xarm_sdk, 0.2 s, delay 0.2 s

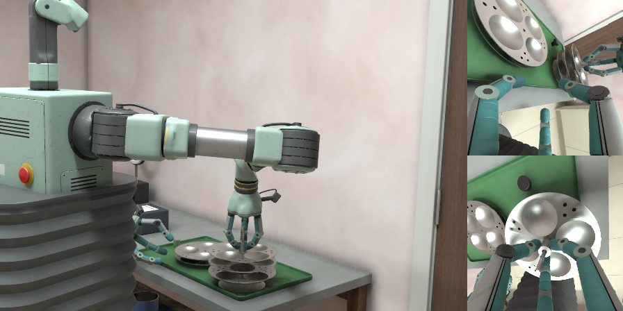R 449 -248 121, 15 14 -98, -82 -53 -20, 16, tips 0 -16 146, 14 8 147, -15 8 148. L 389 -19 71, 49 -76 -42, 23 -36 91, 66, tips 0 34 147, 38 -22 147, -38 -22 147. Base. Camera -832 -1182 594, 79 60 -15, 61 -79 2
right.set_servo_cartesian([448.7, -247.5, 120.8, -168.2, 2.0, -56.6])
right.set_gripper_position(98)
right.move_thumb(0.0, -15.8, 146.3)
right.move_index(13.7, 8.3, 146.5)
right.move_middle(-14.5, 8.5, 147.5)
left.set_servo_cartesian([388.5, -18.5, 71.0, 115.1, 0.0, 33.1])
left.set_gripper_position(393)
left.move_thumb(0.0, 34.0, 147.1)
left.move_index(38.2, -22.3, 146.7)
left.move_middle(-38.1, -22.3, 146.7)
base.move(0.0, 0.0, 0.0)

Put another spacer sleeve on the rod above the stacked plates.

right.set_servo_cartesian([452.4, -244.9, 139.9, -168.3, 2.2, -56.9])
right.set_gripper_position(185)
right.move_thumb(0.0, -25.0, 146.4)
right.move_index(21.8, 13.1, 146.8)
right.move_middle(-22.9, 13.4, 146.8)
left.set_servo_cartesian([450.8, 39.6, 71.3, 115.0, 0.0, 33.1])
left.set_gripper_position(365)
left.move_thumb(0.0, 38.7, 146.8)
left.move_index(33.1, -19.4, 146.5)
left.move_middle(-32.9, -19.3, 146.4)
base.move(0.0, -0.1, 0.0)
